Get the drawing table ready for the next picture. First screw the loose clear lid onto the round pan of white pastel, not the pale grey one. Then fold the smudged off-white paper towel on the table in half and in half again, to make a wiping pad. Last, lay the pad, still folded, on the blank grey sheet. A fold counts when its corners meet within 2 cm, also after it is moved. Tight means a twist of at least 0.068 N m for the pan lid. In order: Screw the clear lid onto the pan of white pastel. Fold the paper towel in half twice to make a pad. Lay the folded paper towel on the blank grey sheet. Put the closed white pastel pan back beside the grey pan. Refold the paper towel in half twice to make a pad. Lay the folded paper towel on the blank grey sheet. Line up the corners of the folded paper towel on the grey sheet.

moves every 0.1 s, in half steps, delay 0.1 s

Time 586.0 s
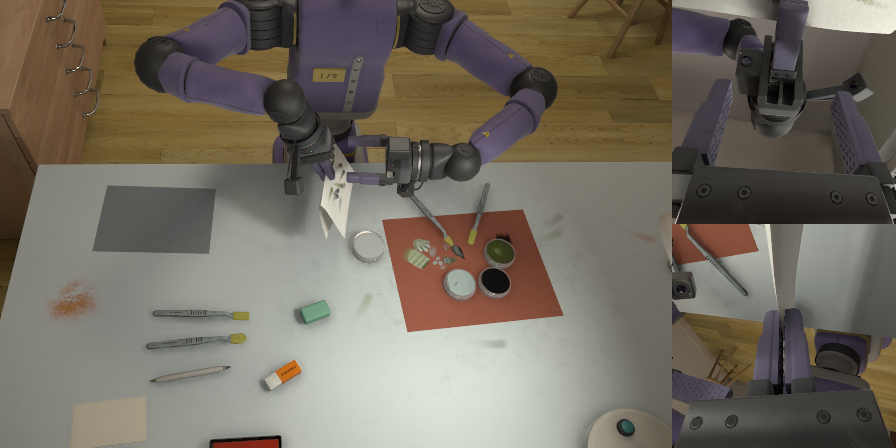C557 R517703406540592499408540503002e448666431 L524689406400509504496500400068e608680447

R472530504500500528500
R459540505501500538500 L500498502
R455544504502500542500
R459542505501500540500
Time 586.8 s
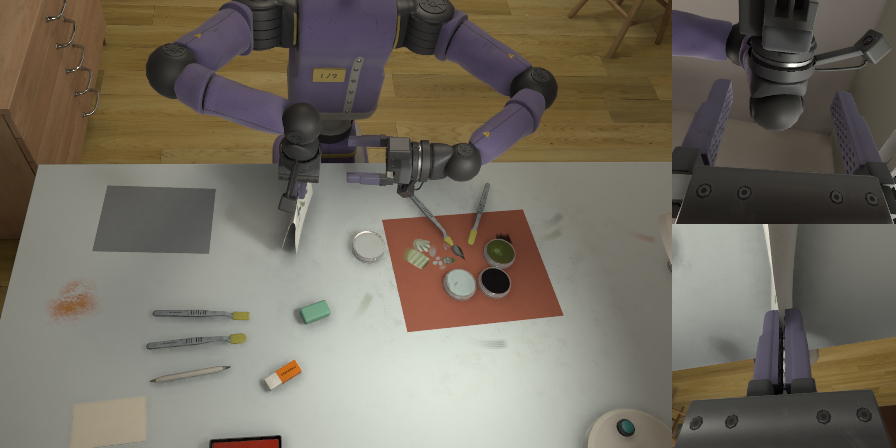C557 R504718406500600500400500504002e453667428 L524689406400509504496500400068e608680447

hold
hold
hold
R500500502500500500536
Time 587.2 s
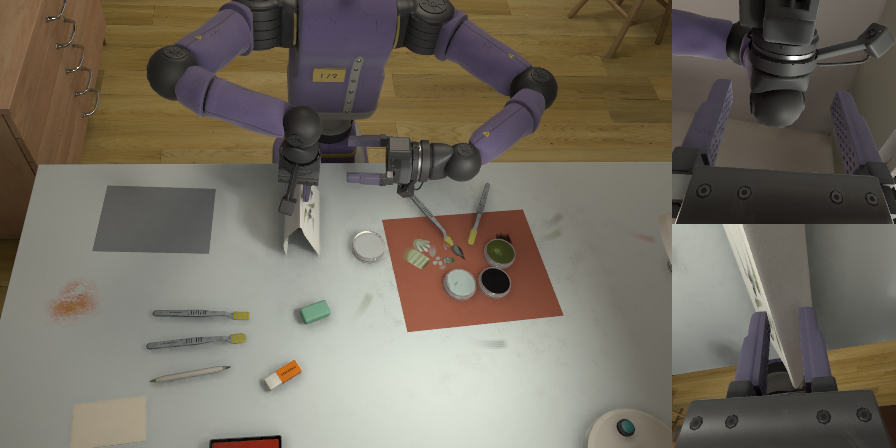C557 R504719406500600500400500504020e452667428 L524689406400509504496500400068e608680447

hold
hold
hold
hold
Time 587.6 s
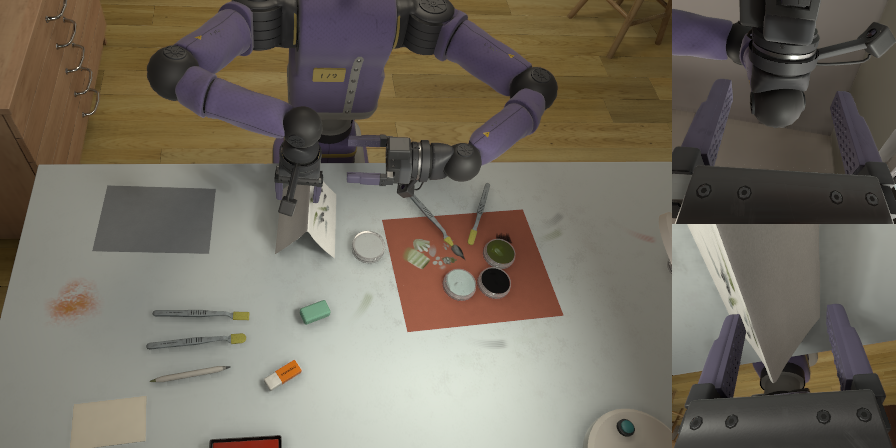C557 R504719406500600500400500504056e453667428 L524689406400509504496500400068e608680447

hold
R500500504
R500504504
R498510502
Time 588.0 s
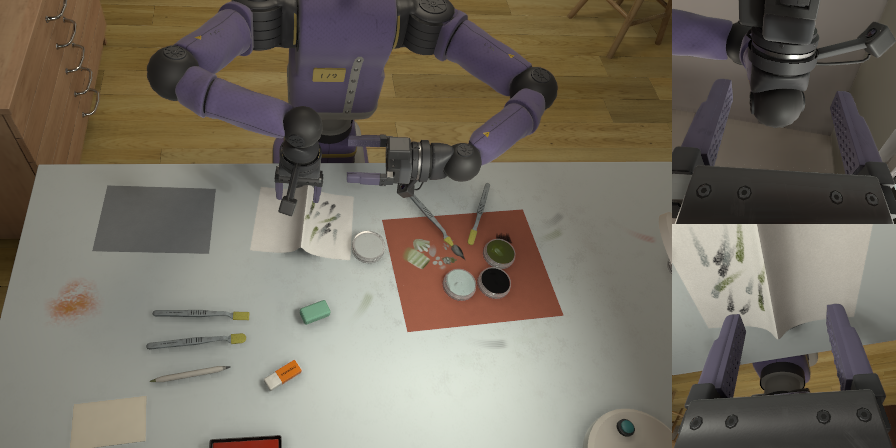C557 R505720407500600500400500504056e453667428 L524689406400509504496500400068e608680447

R498522502
R500530502
R500530502
R500528504
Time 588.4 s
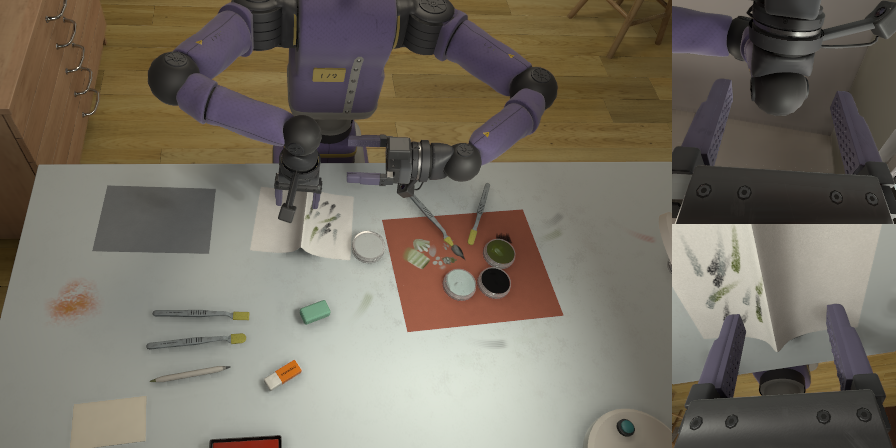C557 R504726406500600500400500504056e453670427 L524689406400509504496500400068e608680447

R500516504
R500504502
hold
hold
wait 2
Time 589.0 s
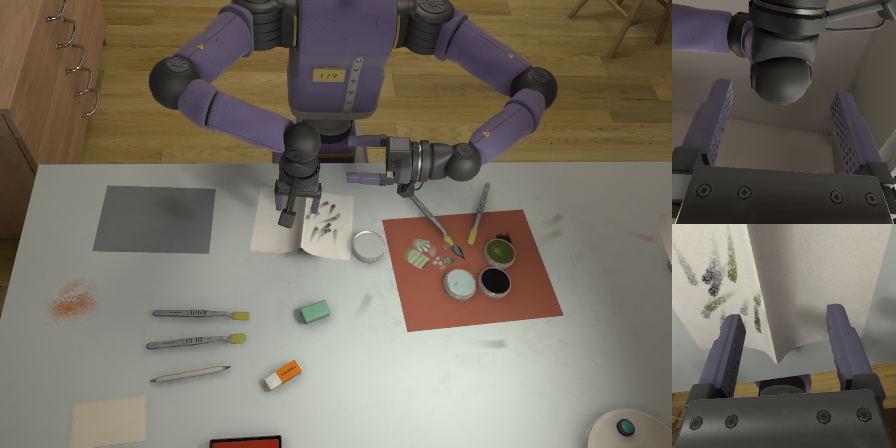C557 R504728406500600500400500504056e453672427 L524689406400509504496500400068e608680447

hold
R502498502
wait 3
R504506504
R510514505
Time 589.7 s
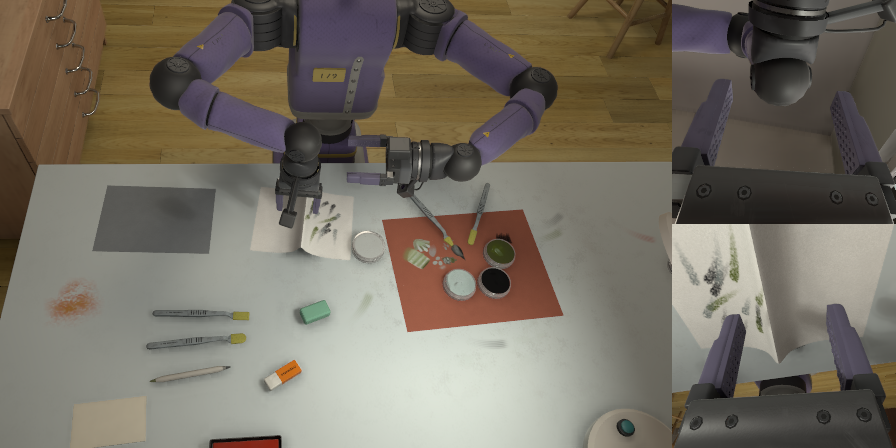C557 R505728406500600500400500504056e453672426 L524689406400509504496500400068e608680447

R514526505500502500500
R516534505500504500500e523512488
R510534505
R504528504
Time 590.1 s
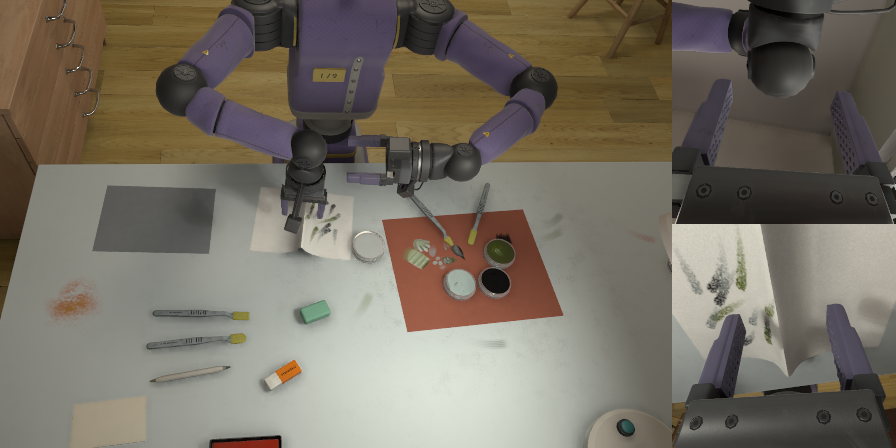C557 R508735407500600500400500506056e457674425 L524689406400509504496500400068e608680447

R500522502
R500514502500500500488
R500508504
R500502502498500500490
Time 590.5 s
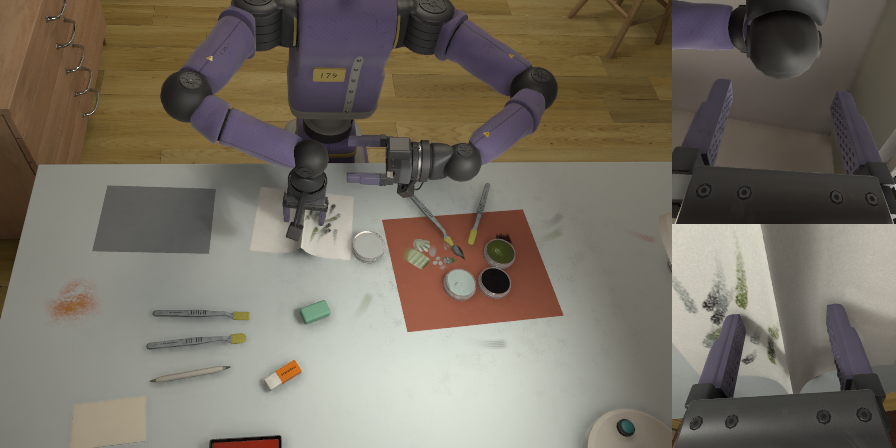C557 R508739407500600501400500506045e457676424 L524689406400509504496500400068e608680447

R500498502498500500490
R500496502500500500490
R498494502500500500492
R498494504500500500490
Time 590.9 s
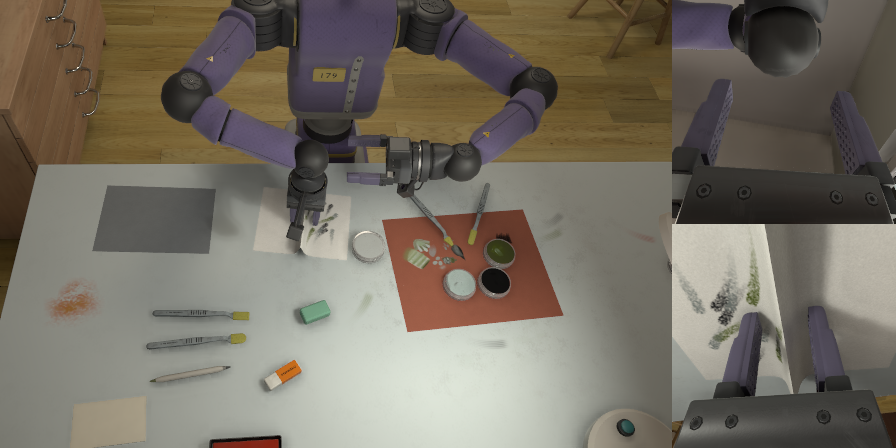C557 R508739407500600500400500506026e457676424 L524689406400509504496500400068e608680447

R500492504500500500490
R500490502500500500490
R500486502500500500493
R500484502500500500494
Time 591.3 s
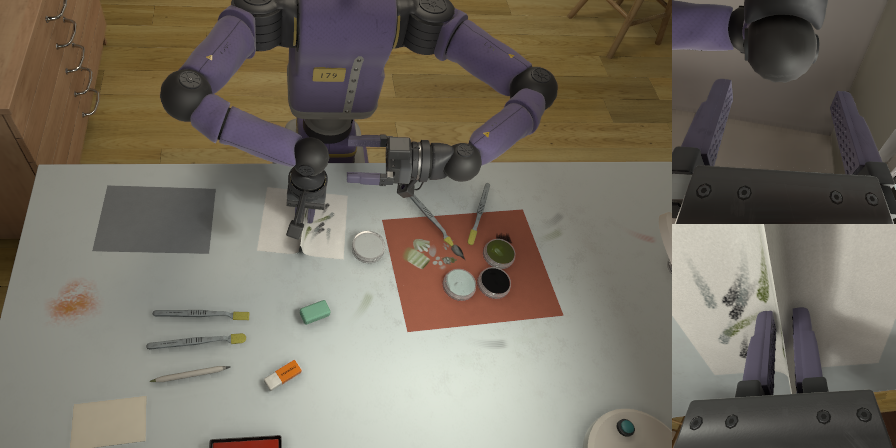C557 R508737407500600500400500506008e457675424 L524689406400509504496500400068e608680447

R498482502
R498480502
R500480502
R500478502
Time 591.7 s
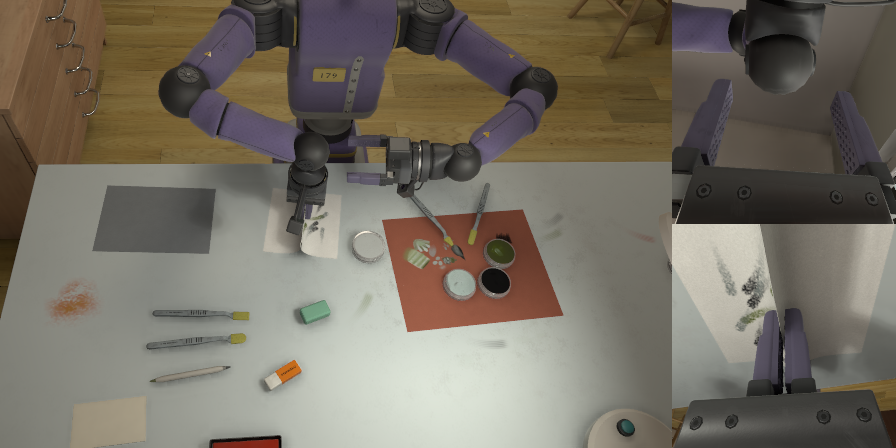C557 R508733407500600500400500506002e456673425 L524689406400509504496500400068e608680447

R500472502 L502498502
R500468502 L506496503500500500493
R498470504 L512492503
R500472504500502500500 L516488503
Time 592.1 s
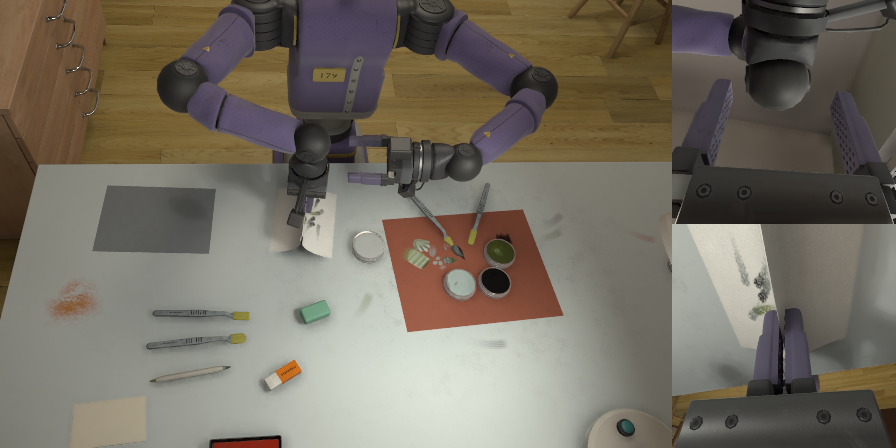C557 R508727407500600500400500506002e456670425 L525688406400509504496500400068e609680448

R502462502500508498500 L516488501
R502452500501518494500 L518488502500500500493
R504452500501538488500 L518486502
R506456501501556484500 L518486502
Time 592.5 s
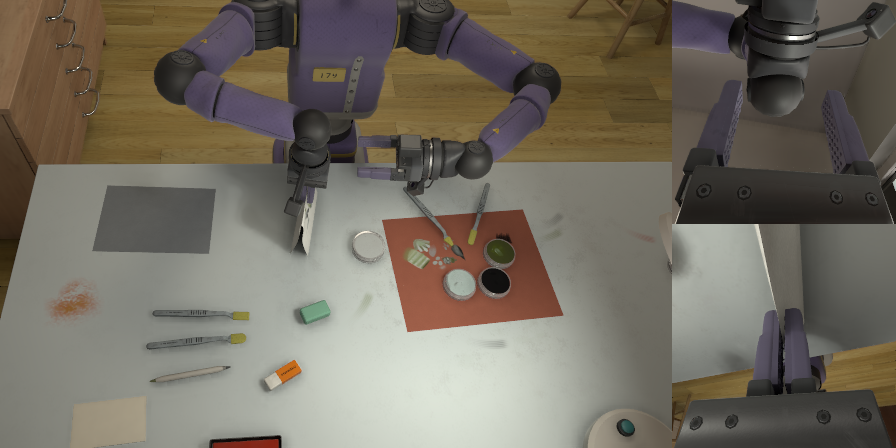C557 R509718407503600500401503517002e454666427 L529686406400509504496500400054e610678450

R506460501506566482500 L518488504
R508462501510572481500e485486513 L518488502500500500496
R508464501512574479500e487486513 L518488502
R508462501514572479500 L516488501e500492500
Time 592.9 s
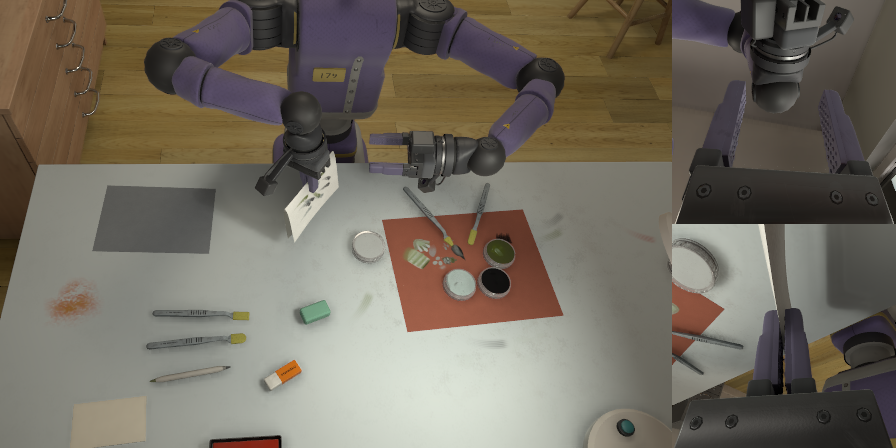C557 R511710407518598500425514564002e450663430 L534683405400509504496500400050e612678452

R508462501516572479500 L510492503
R508462501520570480500 L506494503
R508464501522568480500
R508466501522562480500
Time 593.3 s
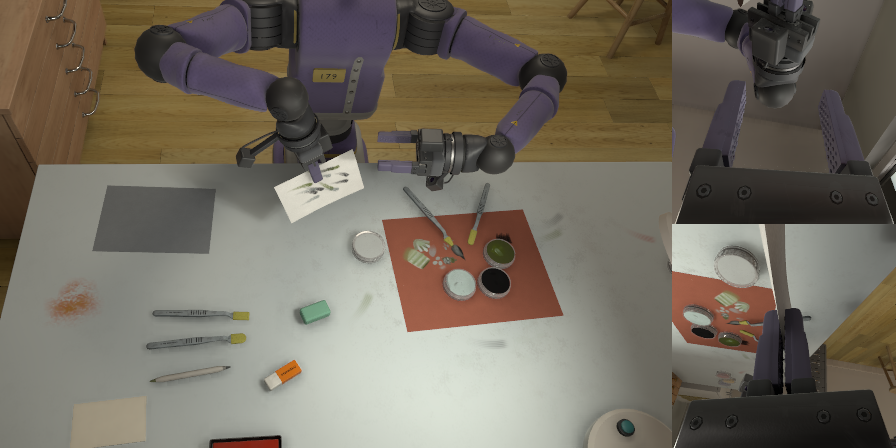C557 R513701406533594499472511595002e447661433 L536682405400509504496500400050e612677452

R506474501517546483500 L492502503
R502484502513528491500 L484506505
R500492502506514497500 L472512504
R500498502502504498500 L464516503
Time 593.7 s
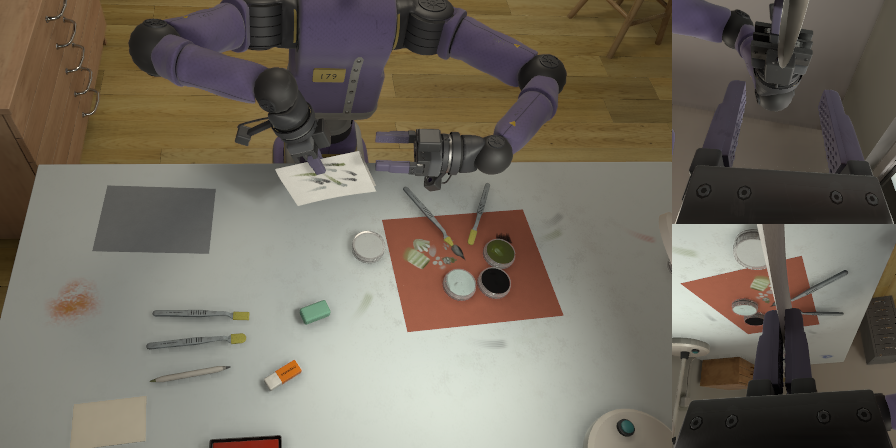C557 R514696406542591499503500600002e445661435 L534683405400509504496500400050e611677451

L461518505
L463516505
L472512504
L480508504
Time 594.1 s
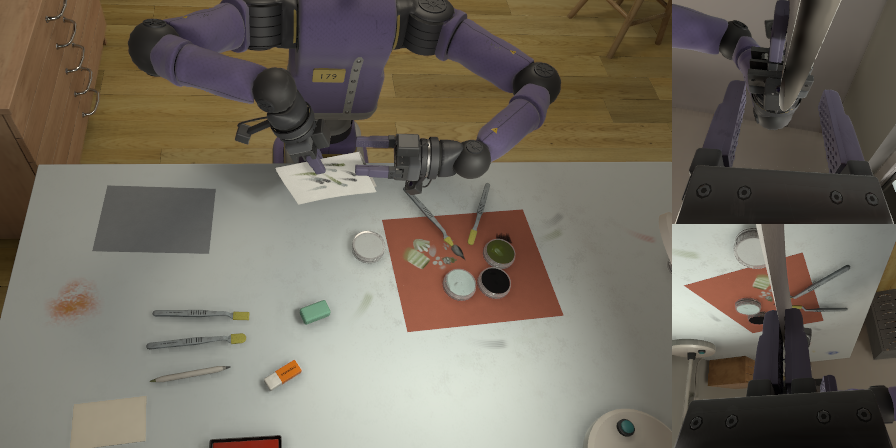C557 R514697406542591499504500600002e445661435 L525687406400509504496500400050e608679447

hold
L498500502
hold
hold
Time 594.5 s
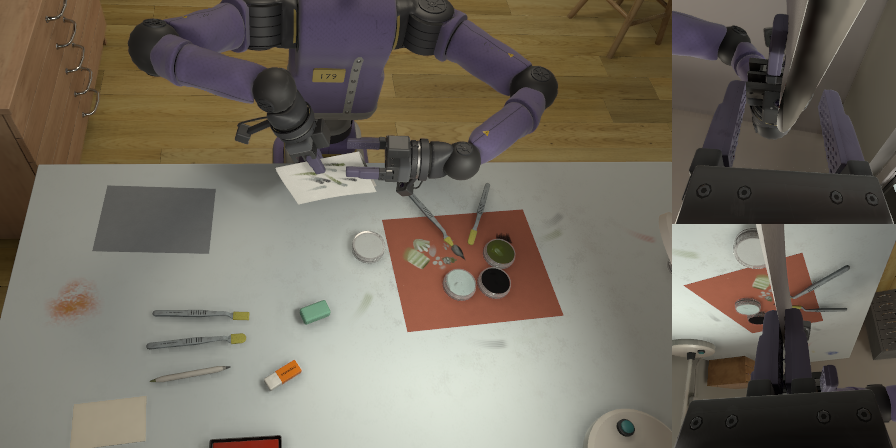C557 R514697406542591499504500600002e445661435 L523688406400509504496500400050e608679447

R500498502 L500502504498500500474
R500496502 L500506504498500500460
R500496504 L502506502500500500460
R498496504 L502502502500500500460
R498496502 L500500502500500500470
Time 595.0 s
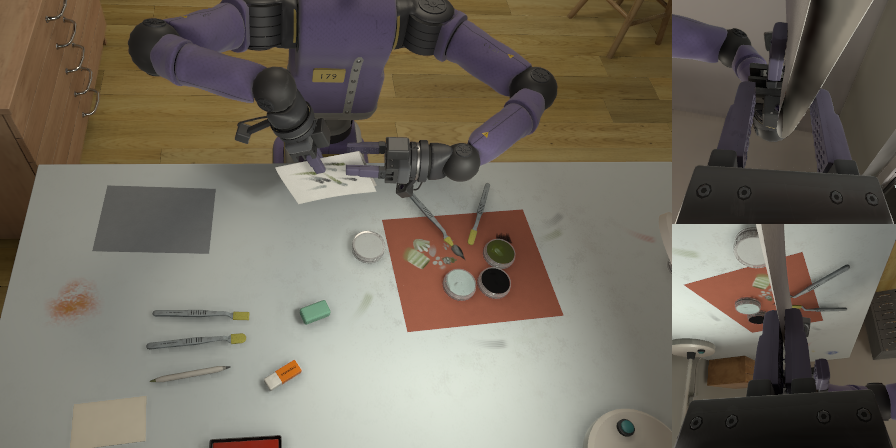C557 R514696406542591499504500600002e445661435 L524689406400509504496500400023e608680447

R498496502 L498498502
L498496504
R500496504 L498496504
R500496504
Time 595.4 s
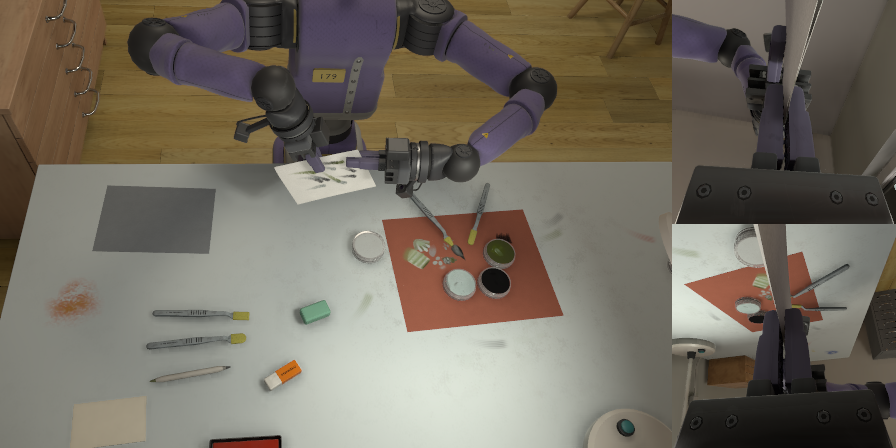C557 R513695406542591499504500600002e445660435 L523689406400509504496500400002e608680447

R498496502500500500526 L498496502
L498496502
L498496504
R500496504
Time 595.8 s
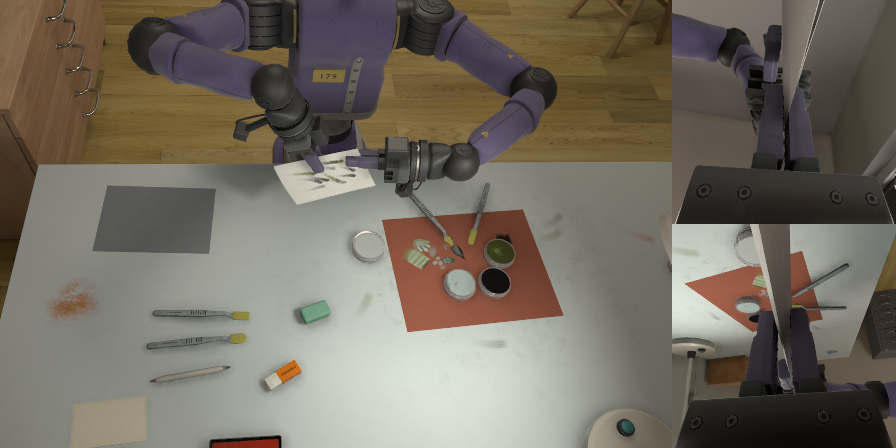C557 R513695406542591499504500600023e445660435 L523688406400509504496500400002e607680446

L500496502
L500496502
R502504502 L498496504
R508516501 L498496504
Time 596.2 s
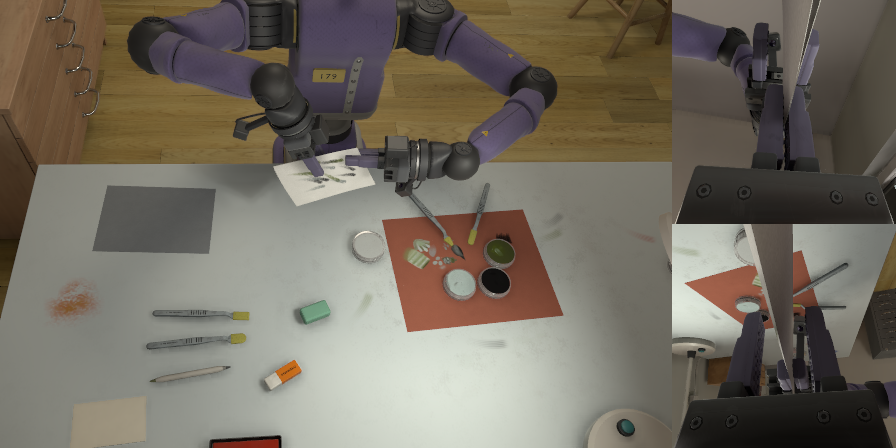C557 R513695406542591499504500600028e445660435 L523688406400509504496500400002e607679446

R512526501500500500484
R514528503 L500496502
R512524503498500500472
R506512503 L498496504
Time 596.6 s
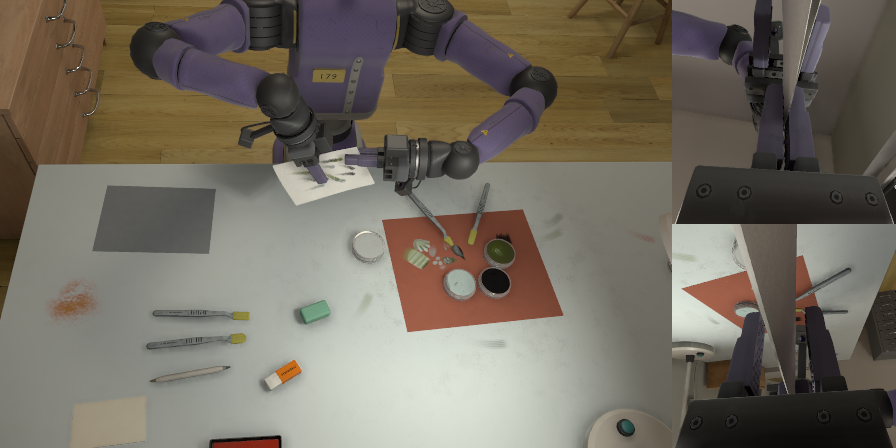C557 R516700406542591499504500600017e446662433 L523687406400509504496500400002e607679446

L498496504
hold
R500498504 L498496502
R500496502 L498494502
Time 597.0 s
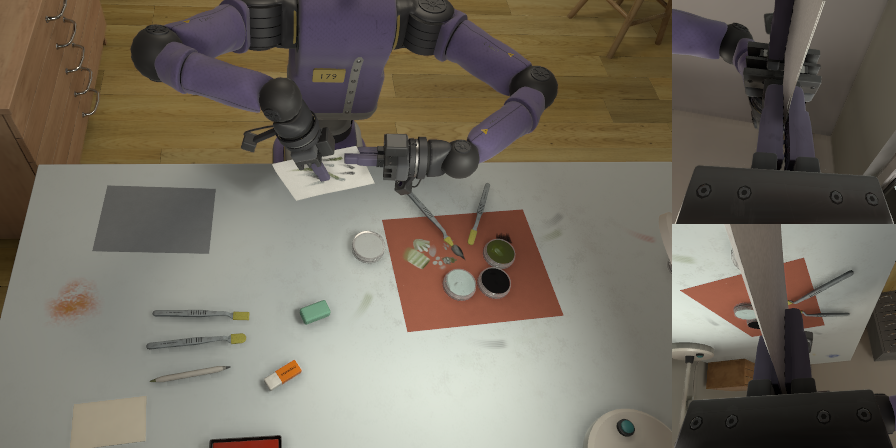C557 R516701406543590498504500600002e446662433 L523687406400509504496500400002e607679446

R498496502 L498494504500500502538
hold
R500498504 L498496502
L498496502
